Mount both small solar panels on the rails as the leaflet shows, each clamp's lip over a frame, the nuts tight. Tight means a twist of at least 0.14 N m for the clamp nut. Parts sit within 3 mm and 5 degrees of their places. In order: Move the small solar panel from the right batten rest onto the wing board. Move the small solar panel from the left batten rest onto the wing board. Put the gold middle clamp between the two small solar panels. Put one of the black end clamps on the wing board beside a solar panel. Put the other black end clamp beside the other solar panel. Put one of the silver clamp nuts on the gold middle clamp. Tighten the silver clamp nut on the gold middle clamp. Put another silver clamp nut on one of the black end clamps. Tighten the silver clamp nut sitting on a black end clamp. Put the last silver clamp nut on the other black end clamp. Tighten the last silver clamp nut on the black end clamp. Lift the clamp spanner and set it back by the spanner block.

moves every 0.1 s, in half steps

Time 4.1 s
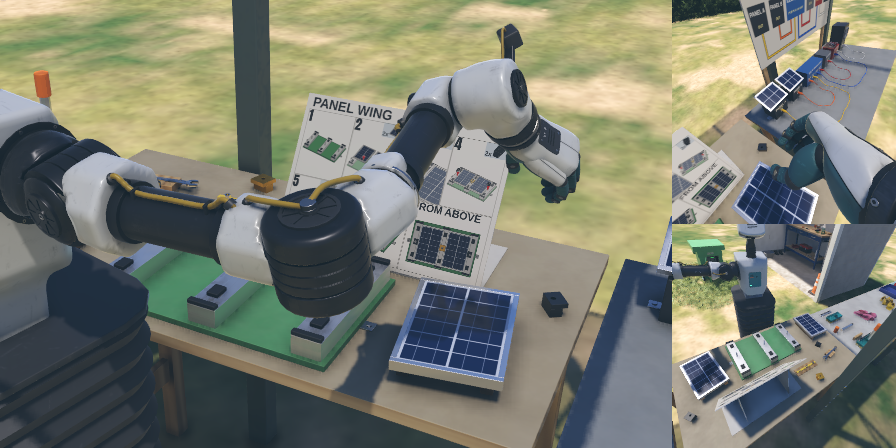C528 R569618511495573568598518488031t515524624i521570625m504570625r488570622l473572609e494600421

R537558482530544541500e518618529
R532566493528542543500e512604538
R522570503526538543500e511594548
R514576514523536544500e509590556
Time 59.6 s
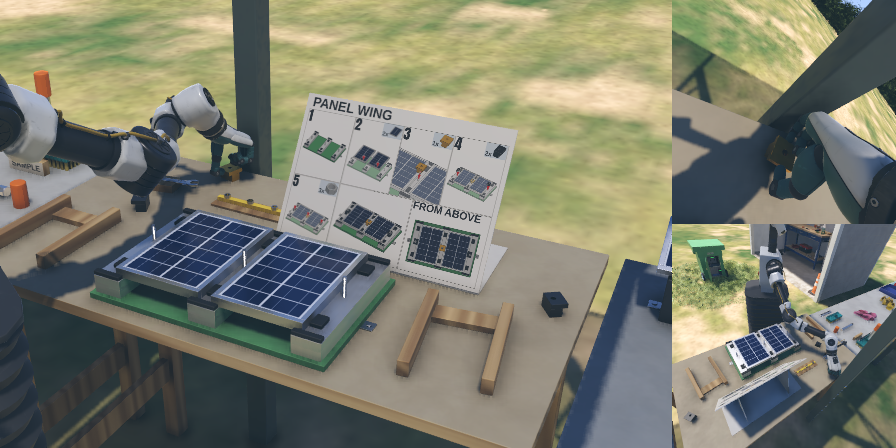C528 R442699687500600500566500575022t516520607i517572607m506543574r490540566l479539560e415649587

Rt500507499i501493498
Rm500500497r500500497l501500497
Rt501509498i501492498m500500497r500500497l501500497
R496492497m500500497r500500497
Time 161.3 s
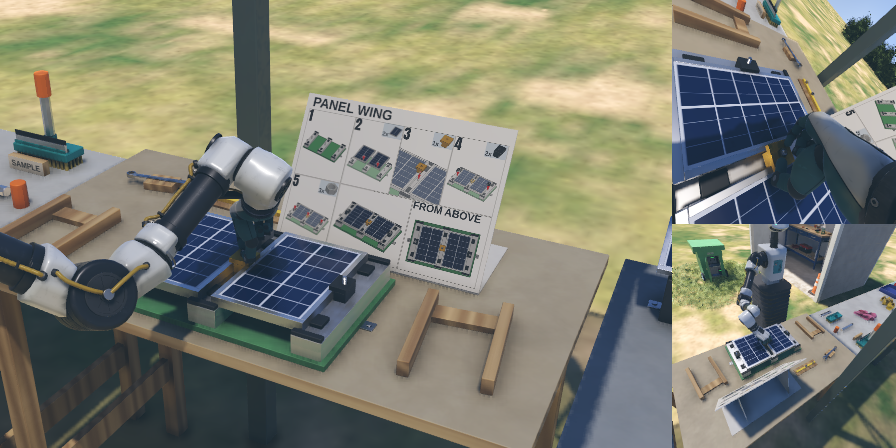C528 R462685567500600500469500595010t518529606i517565608m506543574r490540565l479539559e417656491

R496494497500494500500
hold
hold
hold
hold
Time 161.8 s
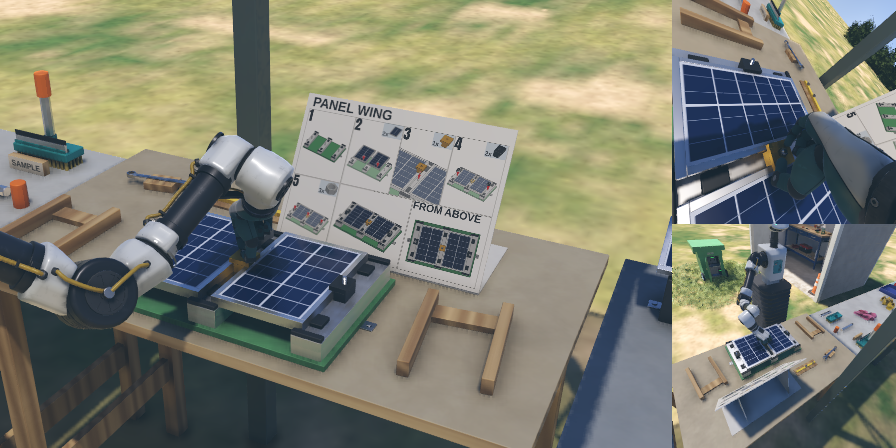C528 R462684567500600500469500595010t518529606i517565608m506543574r490540566l479539559e417656491

R496498499
R496504499500494500500
R496512499500486500500
R496512501500488500500
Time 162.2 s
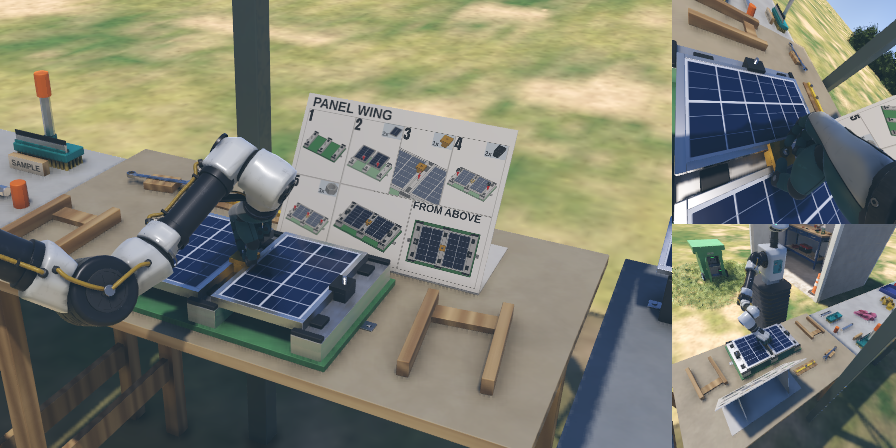C528 R462686567500600500464500593009t518529606i518565607m506543574r490540566l479539559e417656492

R496508499t500504500i501496501
Ri500496501
Rt500504501
R496506497i500496501
Rt500497500
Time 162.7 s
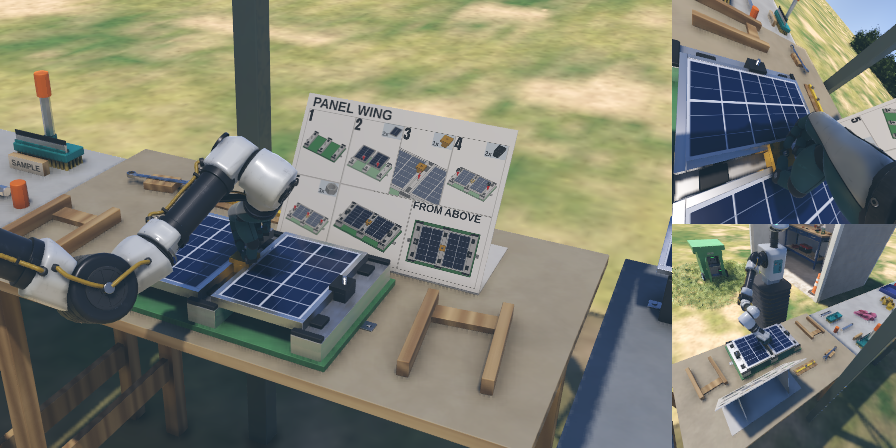C528 R462686567500600500463500593004t518533606i518560607m506543574r490540566l479539559e417655493

R498504498t500497500i500496501
Ri500496501
R499504496i500496501
Rt501505498i501497498m500500499r500500499
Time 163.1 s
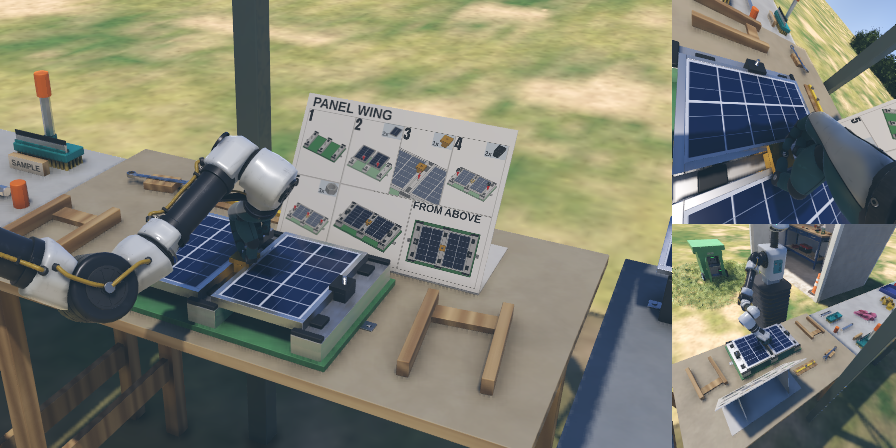C528 R461685568500600501463499593005t518530606i519557607m506543574r490540566l479539559e417655494

Rt501512495i502491495m500500497r500500497l501501498
R499504494498504500500t502518491i503486490
R497504493498530500500i503485491m500500497r500500497l501500497
R497506493498562500500t501517491i503483490m500500497r500500497l500500498
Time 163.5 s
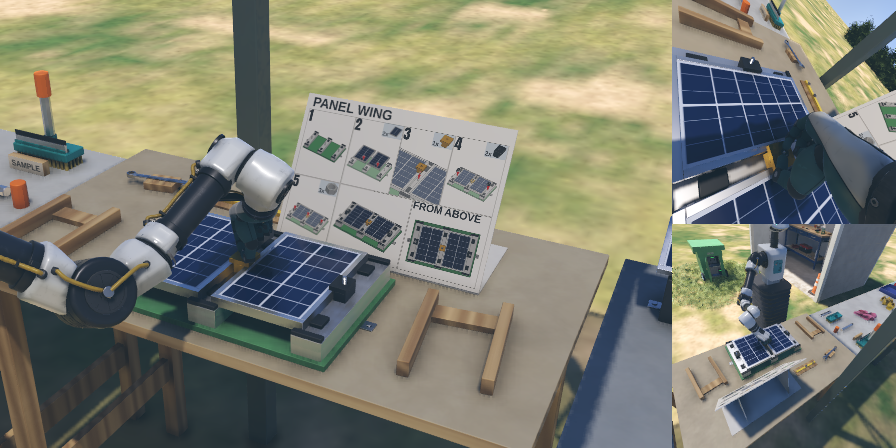C528 R462686568500600500469500595002t518534605i519558607m506543571r490540563l479540557e417656492

R495506493498582500500m500500497l500500498
R495504495498590500500m500500497r500500497l500500498
R495506495498590500500m500500497l500501498
R494506497498590500500m500500497r500501497l500501498
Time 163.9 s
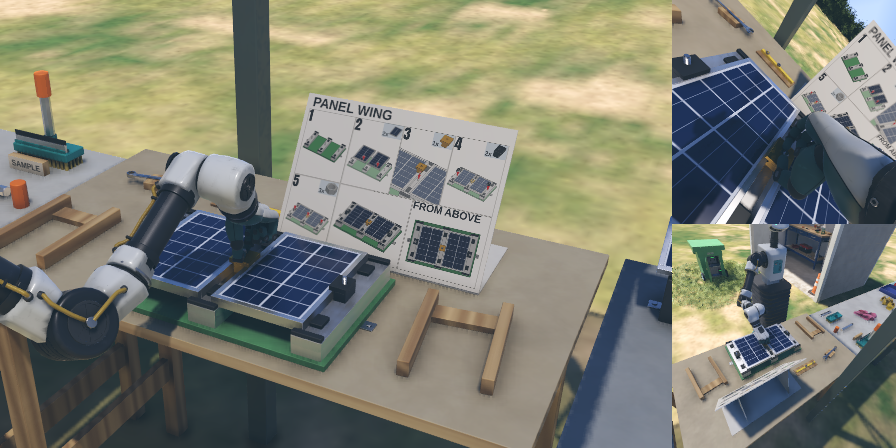C528 R462685567500600500532500595002t517534606i519558607m506543566r490540559l479540554e411665485

R492506497498588500500
R492504497498590500500m500501498r500501498l500501498
R492504497498572500500
R492504497498542500500
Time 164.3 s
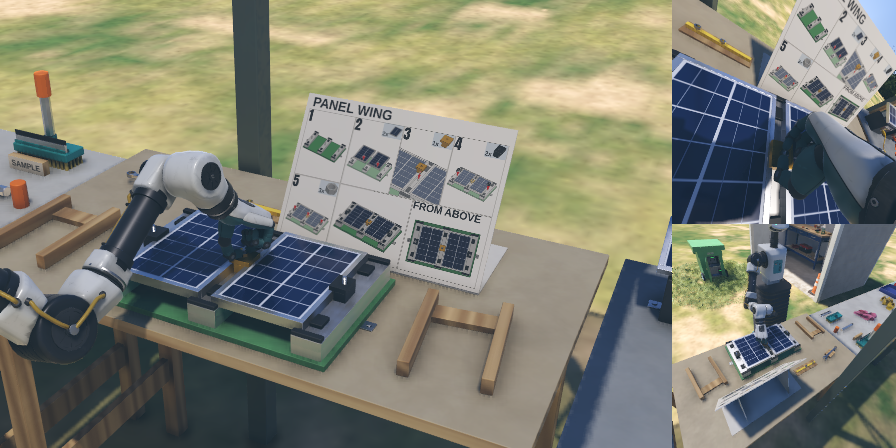C528 R462685567500600500575500566002t517534606i518558607m506544564r490541557l478541552e401671492

Rm500501498r499501499l500501499
hold
hold
R496496499500500500500t502508496i502491496m500500501
Rt500499500i500499500r501500500
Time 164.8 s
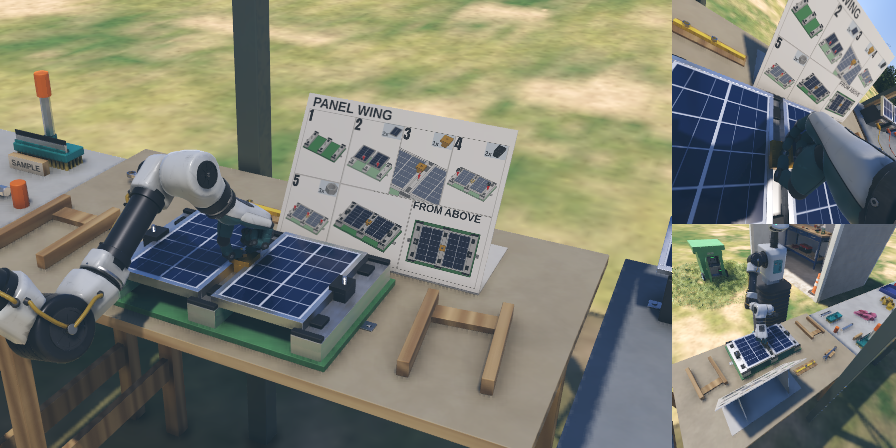C528 R462685567500600500577500564002t517534606i519558608m506545562r490542556l478542551e399672494

R496496499t500498500i500502500l500499500
Rt500495502i499505500
Rt500495500
Rt500498500i499504500m500499502r500499502l501500501
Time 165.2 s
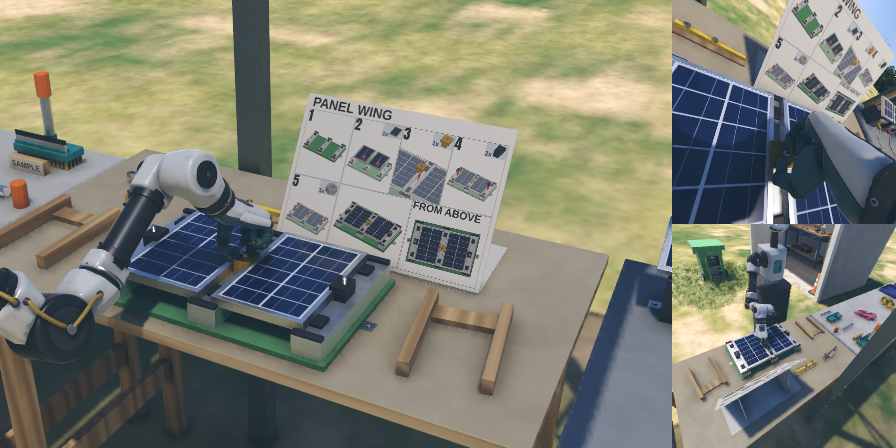C528 R462685567500600500577500564007t517531607i518561608m506545563r491542556l478541551e399672494

hold
Rl500500501
Ri500501500l500499501
R494492499i500501500
hold
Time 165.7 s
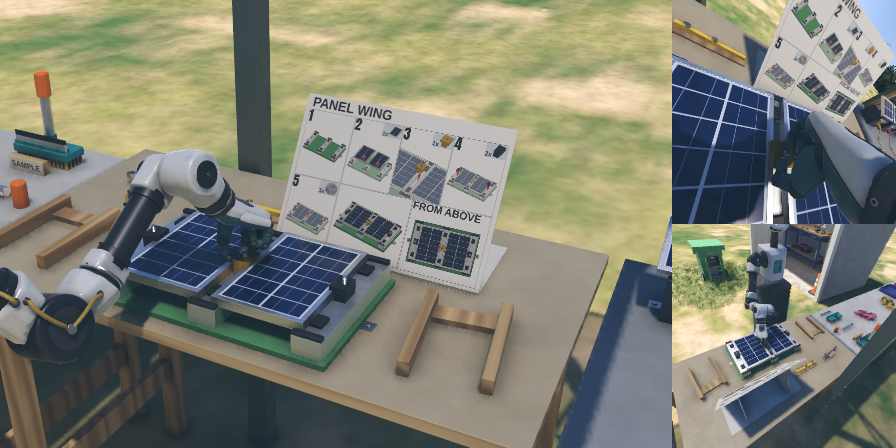C528 R462685567500600500577500564009t517530606i518564608m506544565r491541558l478541553e399672494

R494492499m500500503r500500502l500500502
Rm500499506r500498503l500500503
Rm500500506r499499506l500500503
Rm500500505l500500503
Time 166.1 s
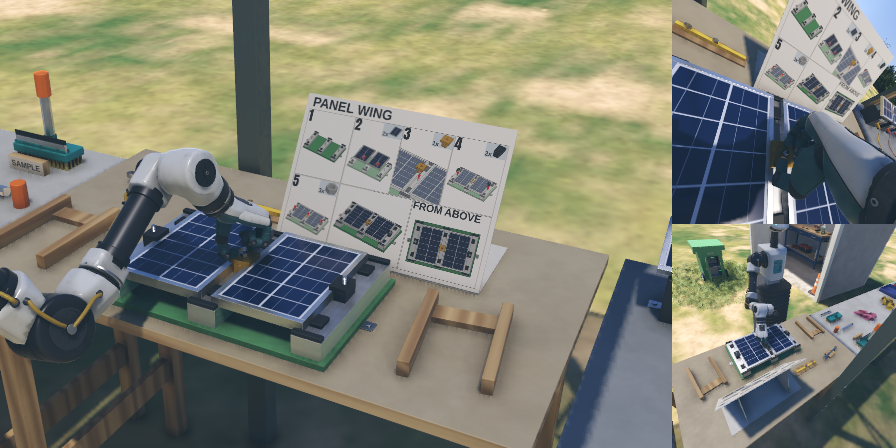C528 R461685567500600500577500564009t517530606i518565608m506543571r490539562l478540556e399672494

Rm500500503
Rm500500502r500501502
Rl501500501
hold
R498498500
R498502498498498500500l500499501
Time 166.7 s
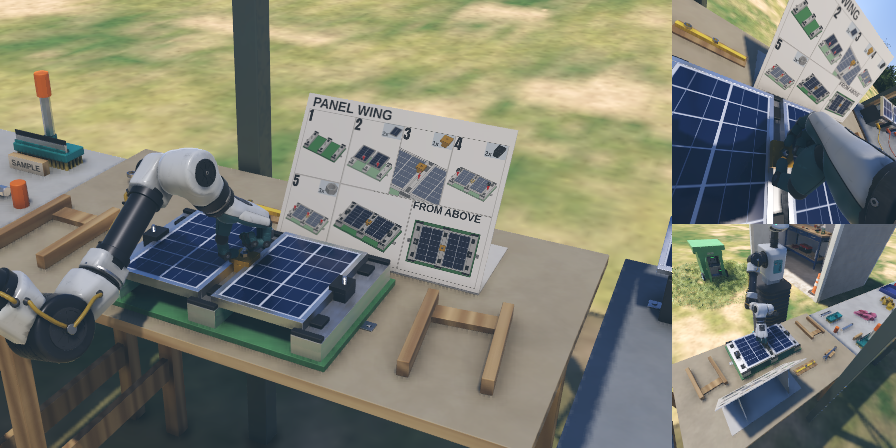C528 R461685567500600500577500564009t517530606i518565608m506543574r490540566l479540558e399672494

R500508498498496500500
R498508498
R498508498t500505500i500496501l501499501
hold
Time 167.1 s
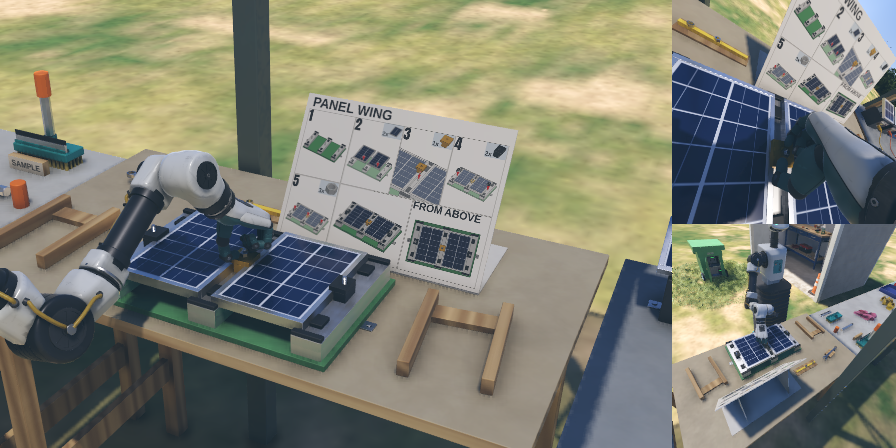C528 R461686567501600500576499565008t517531606i518564607m506543574r490540566l478539559e399672493

Ri500496501
Rt500501500i500496500
Rt500497500i500496501
R496506497i500496501
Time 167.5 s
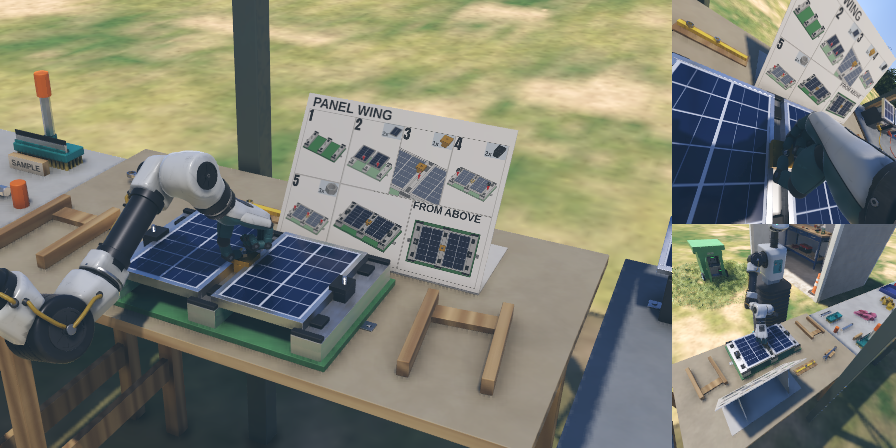C528 R462686567501600500576499565004t517532606i518559607m506543574r490540566l479539560e399672493

Rt501499500i500501500
Rt501507497i501495497m500500499r500500499l500500499
Rt502514494i502489494m500500497r500500497l500500497
Rt502517491i503485491l501500497
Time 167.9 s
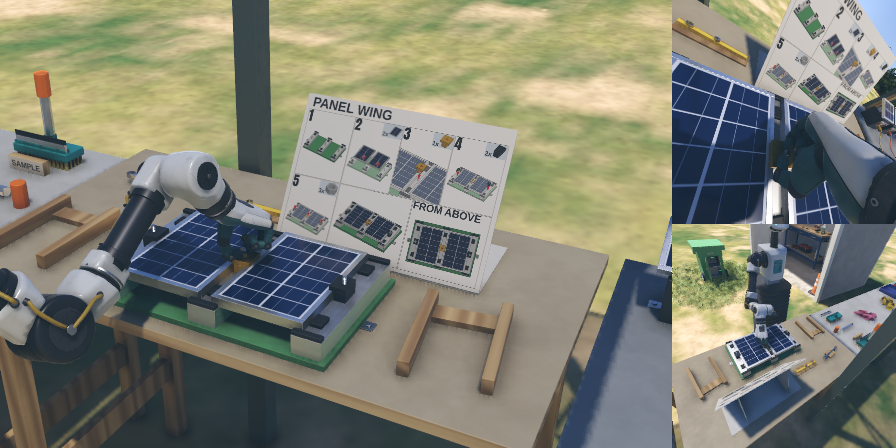C528 R462686567501600500576499565002t518534605i518559606m506544572r490540564l479539558e399672493

R496504497498506502500m500500497r500500497
R496506497498532502500t502516491i503484491m500500497r500500497l501501497
R496506499500562502500t502516491m500500497
R494506499500582502500m500500497r500500497l500500498
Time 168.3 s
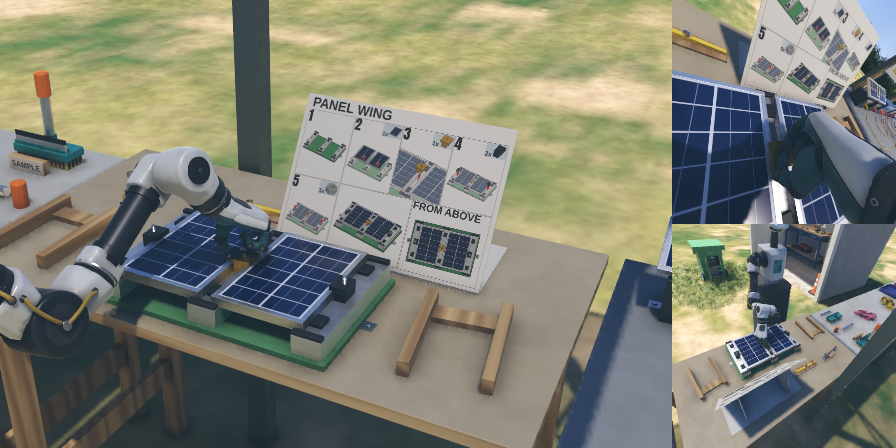C528 R462686567500600501590500543002t518535606i520559607m506544568r490540561l479540555e396672497

R494506501498586502500m500500497r500501497l500500498
R496506501498578500500
R496506499498548500500m500500497r500501497l500501498
hold
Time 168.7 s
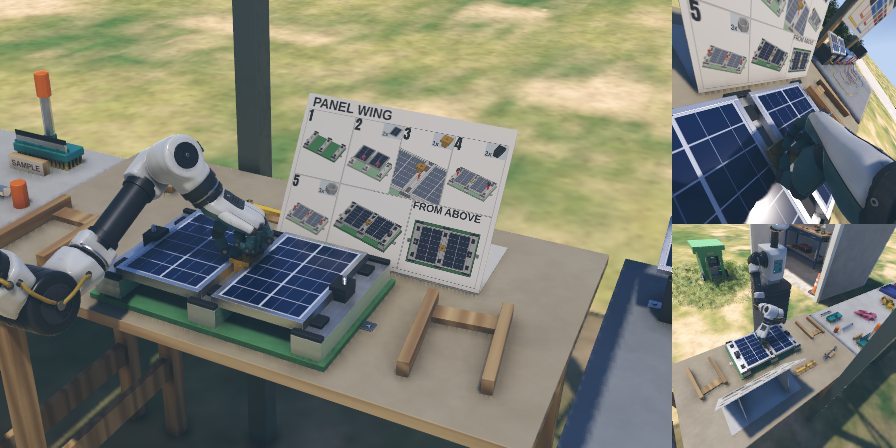C528 R461686567500600500600500502002t514534606i520559607m506544565r490541557l479540552e390670509

R496506497
Rm500501499r499501499l500501499
R498496500500500500500t506515492i502485492
Rt502507497i500493497r500501500
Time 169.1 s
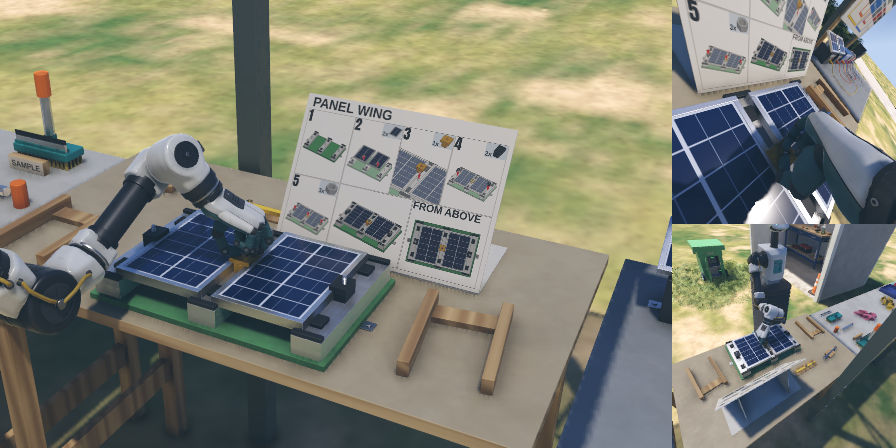C528 R462685567500600500600500502002t514534606i519559607m506544563r490542556l478541551e390670509

Rt500499500i501500500m500499501r501499500l500499501
Rt500497500i501503500
Rt500496500i501504500
Ri500504500
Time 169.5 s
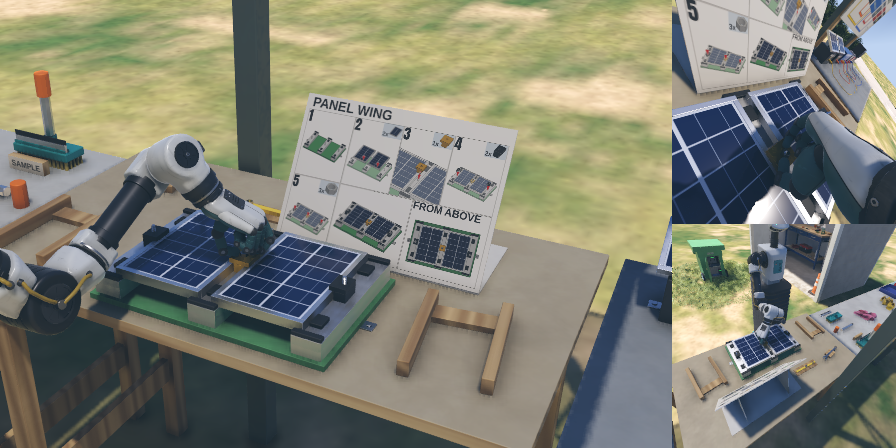C528 R462686567500600500600500502007t514531606i520561607m506543564r491541557l478540552e390670509

hold
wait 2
R496494497
R496490497500502500500
R496488497498502502500t501500500m500500503r500500503l501500502
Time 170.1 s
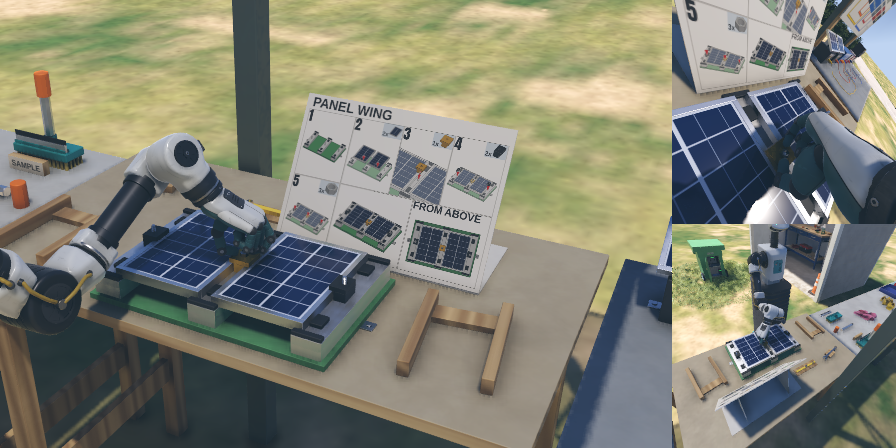C528 R461685567500600500600500502008t514530606i520563607m506543564r491541557l478540552e390670509

Rt502499500i499501500m500500506r500499504l501498503
R496494499500500500500m500500506r499499506l501499505
Rt502500500i499501500m500500506r499500505
Ri499501501m500500504l500500502
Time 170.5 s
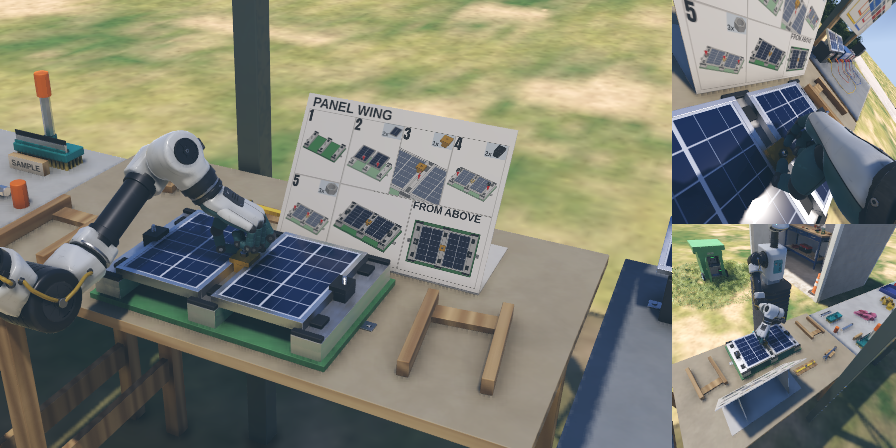C528 R461684567500600500600500501009t517529606i518564607m506543572r490540563l479539557e391670510

Rm500500503r500500502l500500502
Rr500500502
Rr500500502l500500502
hold
R498496500500488500500
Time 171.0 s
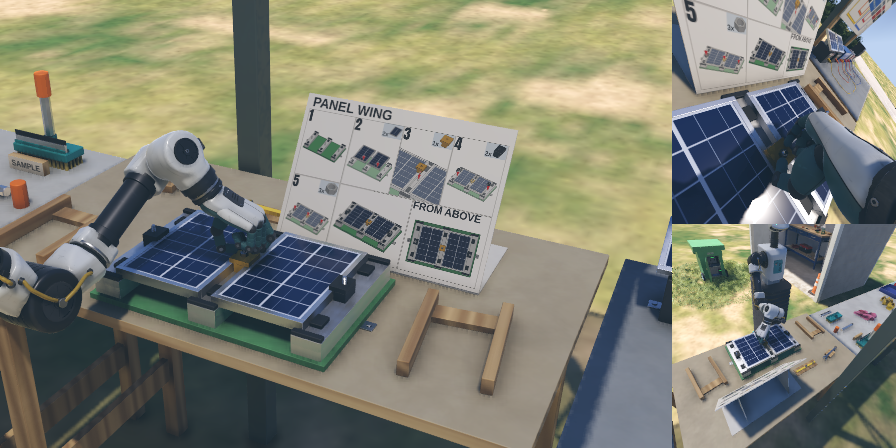C528 R461684567500600500600500502009t517530606i518565608m506543574r490540566l478539560e391670510

R498496498500454500500
R500496498500422500500
R501496496500404500500
R500496498502400500500
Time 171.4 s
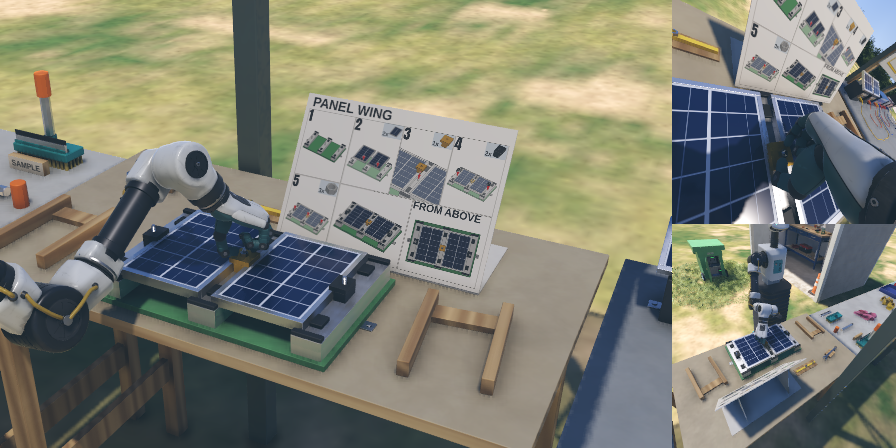C528 R462684567500600499586501550009t517530606i518565608m506543574r490540566l478539560e396672500

R498496498502400500500
R498496500502398500500
R498494502502400502500
R498494500502412502500
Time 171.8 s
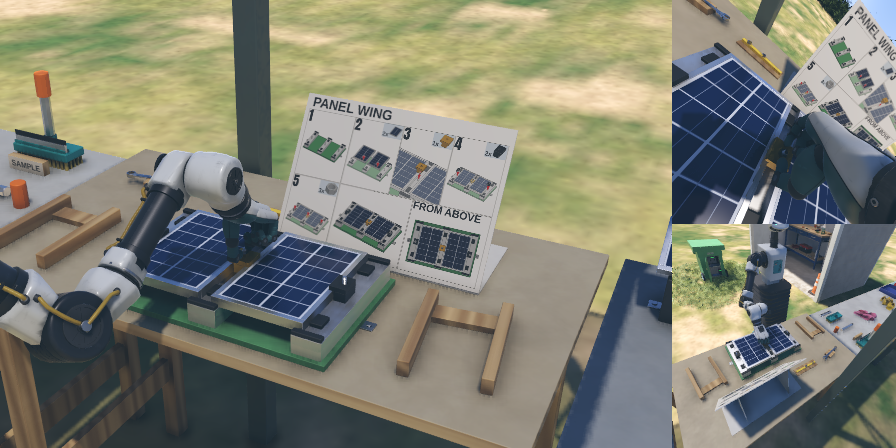C528 R462685567500600499535501594009t517530606i518565608m506543574r490540566l478539560e408667487

R498494500504446501500
R498494500504478501500
hold
hold
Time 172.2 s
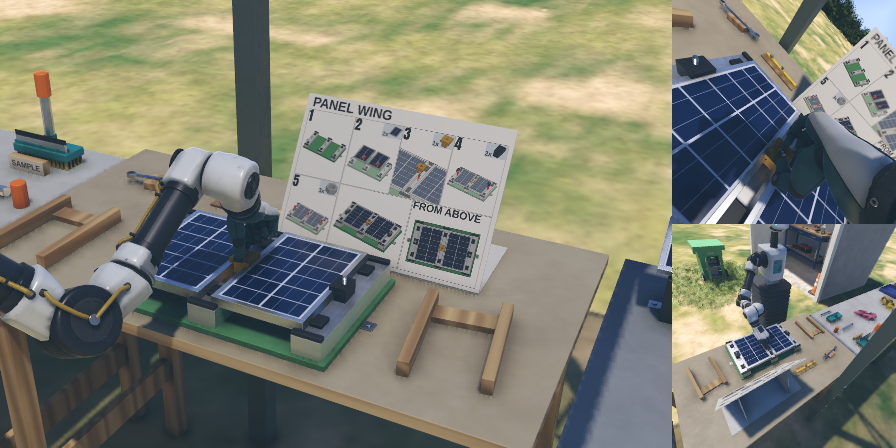C528 R462684567500600500520500598009t517530606i518565608m506543574r490540566l478539560e412663485

hold
hold
R496502499
R494508499
R494512499
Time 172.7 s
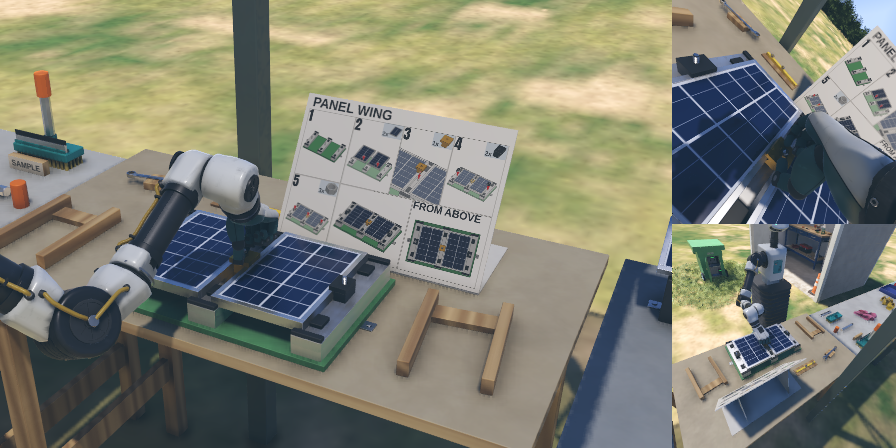C528 R462685567499600500520500598009t517530606i518565607m506543574r490540566l478539560e412664485

R494508499t500502501i500497500
Rt500505501i500496501
R496506497498500500500i500496501
Rt501503500i501496501
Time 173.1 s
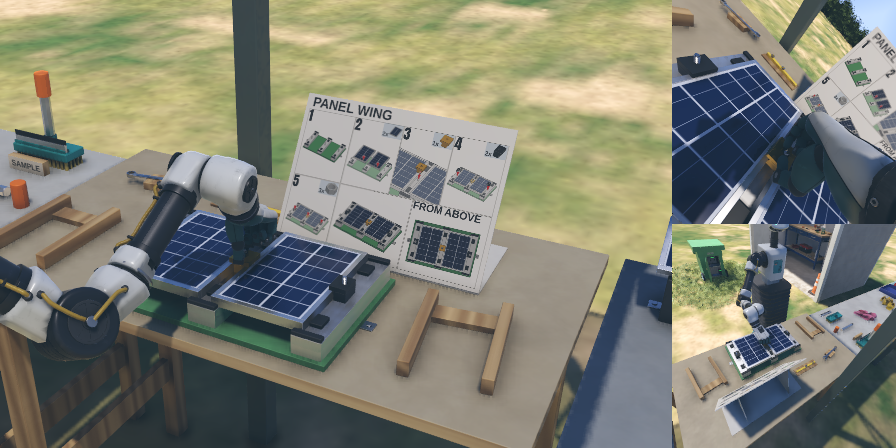C528 R461686567500600501520499598003t517534606i518561607m506543574r490540566l478539560e411664484

R498506498i501496501
Rt500496500i500496501
Rt500502498i500497498
R496504497t501510495i501492495m500500497r500500497l501501498
R497504495498502500500t502517491i503486491
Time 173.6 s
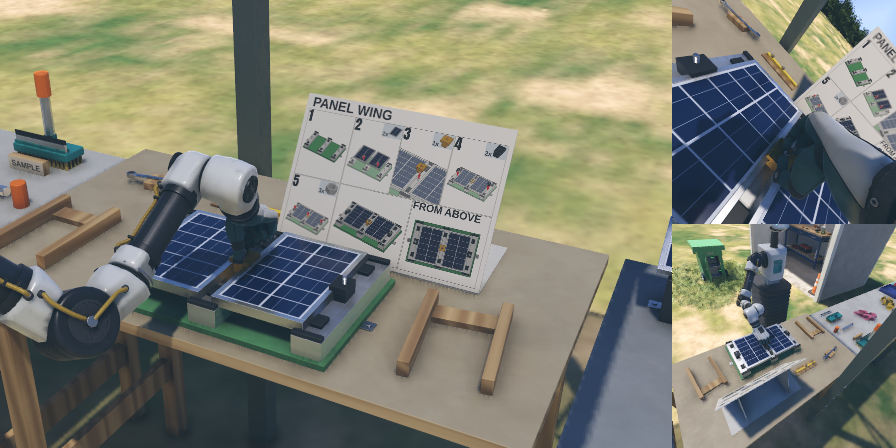C528 R461686567500600501520500598002t517534605i518559606m506543573r490540565l479539559e411664485

R497502495498524500500i503485492m500500497r500500497l501500497
R497504495498554500500t502516491i503484491m500500497r500500497l501500498
R496504497498576500500m500500497l500500498
R496506497498584500500m500500497r500500497l500500498
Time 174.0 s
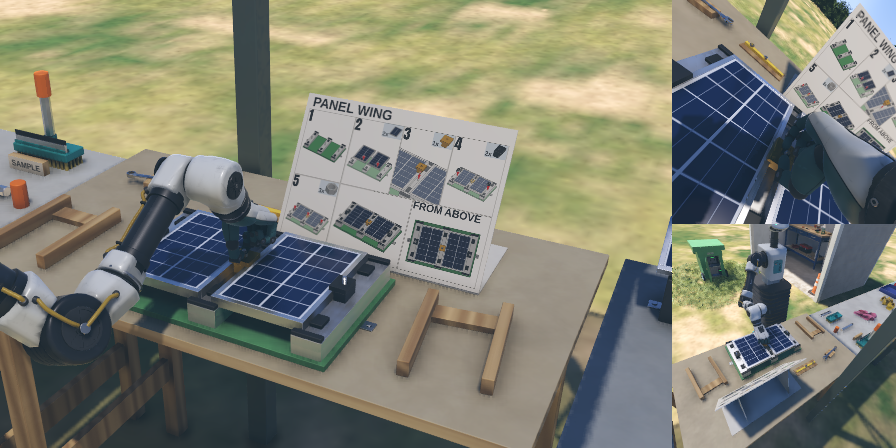C528 R461686567500600500541500591002t516535606i519559607m506543569r490540562l479539556e407668486

R496504497498564500500t505516491i502483491m500500497l500500498
R499504496498534500500i502484491m500500497r500501497l500501498
hold
Rt507517490m500501497r500501498l500501498
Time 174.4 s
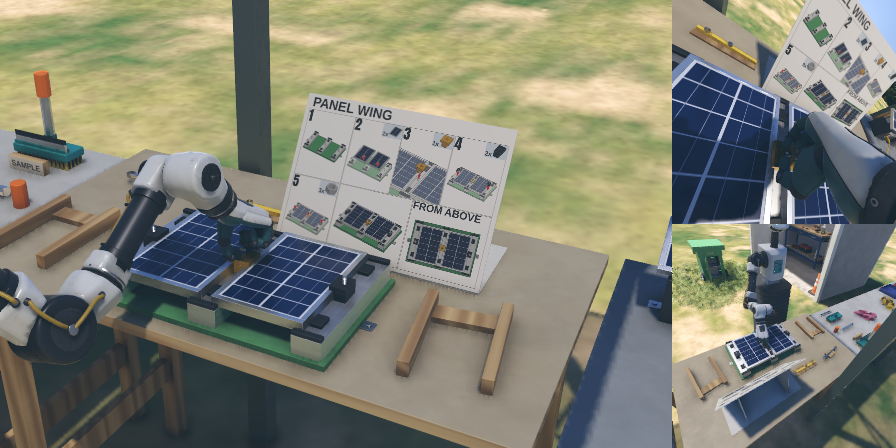C528 R461686568500600501570499572002t514534606i519559607m506543565r490541558l479540553e401671491

hold
R498496498500500500500t505512494i502489495m500500499
Rt501503499i500497499m500499501l500500501
Rt500498500i500501500m500499502r500500501
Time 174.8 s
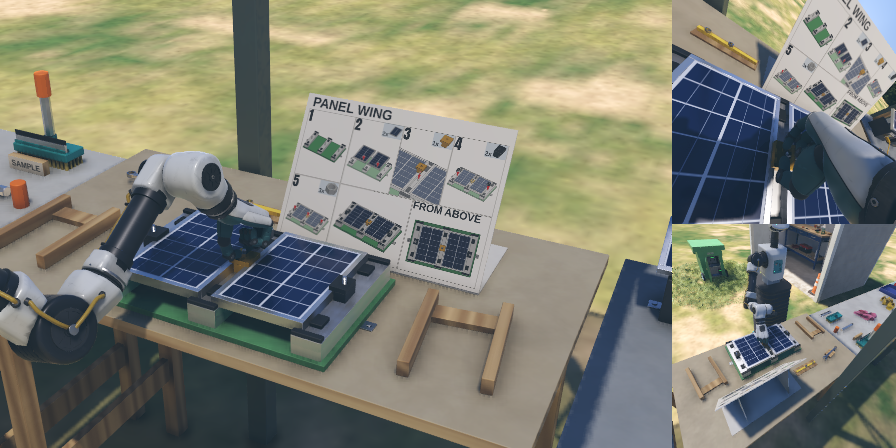C528 R461685568500600500569500572002t514534606i518558607m506544564r490541557l478541552e401671491

Rt499496501i499504500
Rt499496500i499505500
hold
Rt500498500
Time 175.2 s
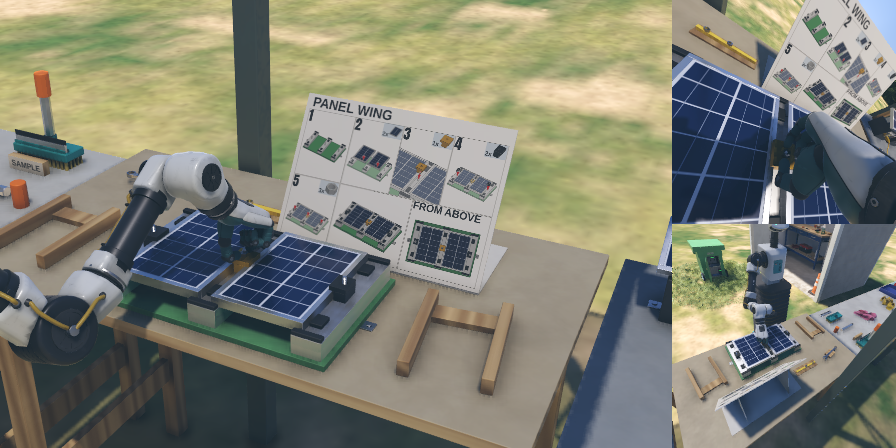C528 R461685567500600500570500572008t513530606i518563607m506543565r490541558l478541553e401671491

Rt500498500
Rt500499500
R498492498
R499490496
R501490494498502500500t501500500m500500502r500500501l500500501
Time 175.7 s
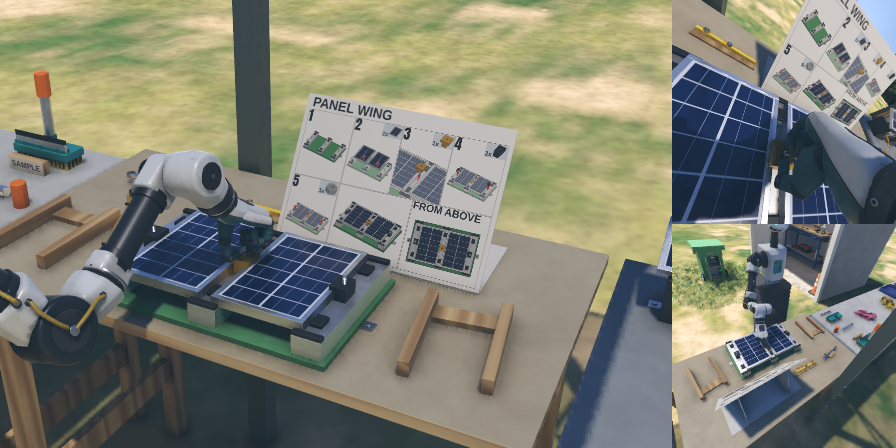C528 R461685567500600500570500572009t513529606i518563607m506543565r490541558l478541553e401671491

Rt502500500i500501500m500500505r500500503l500500502
Rt503500500m500500506r500500504
R496496499m500500506r500500504l501498503
Rt502500500r500501503l501498503
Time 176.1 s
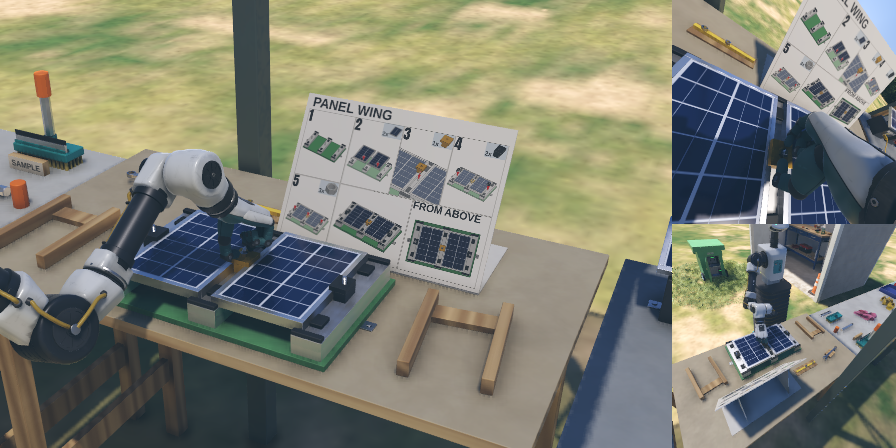C528 R461685567500600500570500571009t516529606i518564607m506543572r490541562l478540556e401671492

Rr500500502l501499503
Rm500501501r500500502
Rl500500502
R498496500500498500500r500499501
R498496500500478500500r500499501
R498496500500448500500
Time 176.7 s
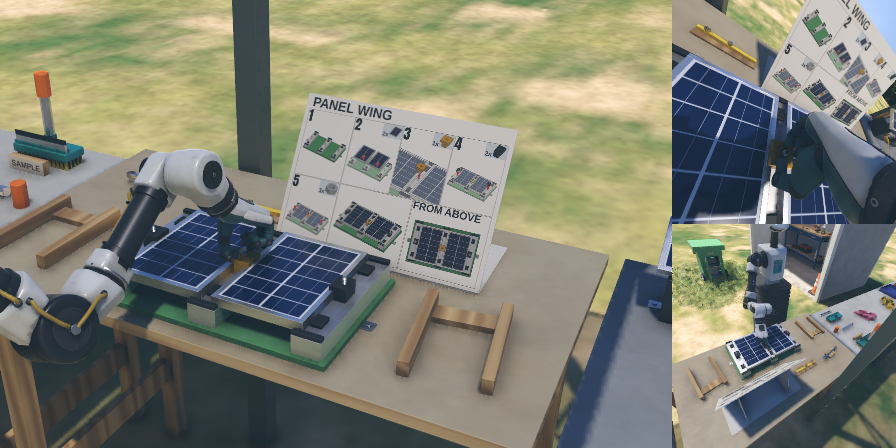C528 R461685567500600499569501572010t517529606i518564607m507544574r490541566l479539560e402670491

R498496500502426500500
R500496498502418500500
R500494500502440500500
R498494500502470500500
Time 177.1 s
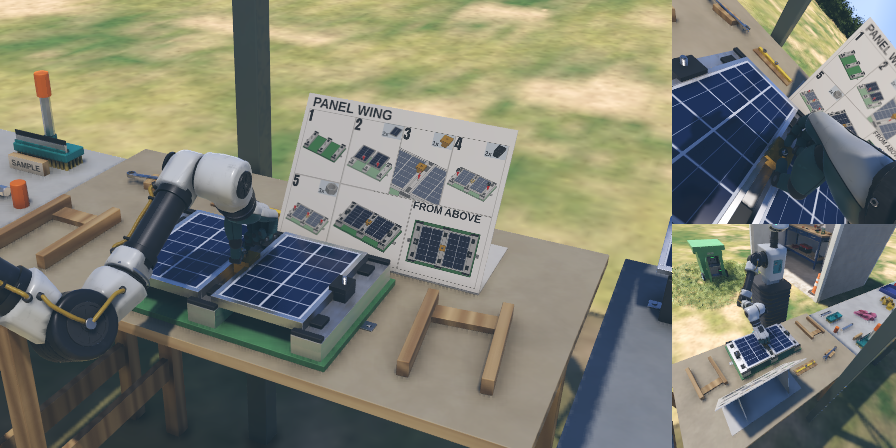C528 R462685567500600499528501596010t517529606i518564607m507544574r490540566l479539560e411665485

hold
R496496499
hold
hold
R498498500
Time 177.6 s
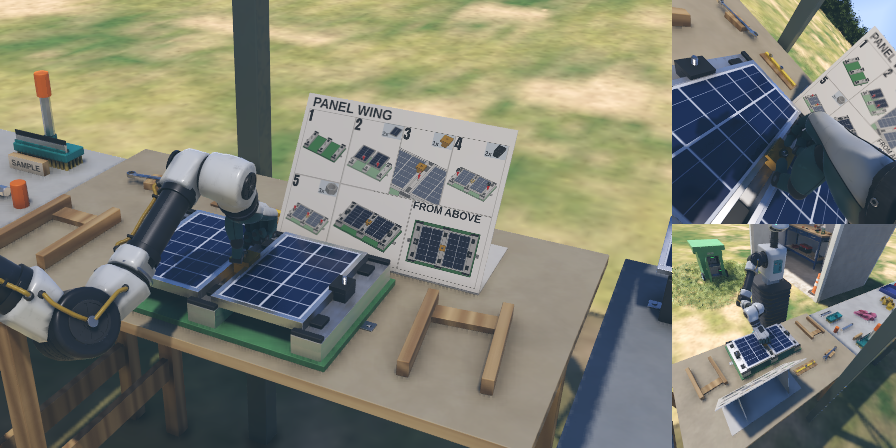C528 R461685567500600500521500598010t517529606i518564607m507544574r490540566l479539560e412664485

R498504500
R496508499500502500500
R496510499
R496506499t500505500i500496501
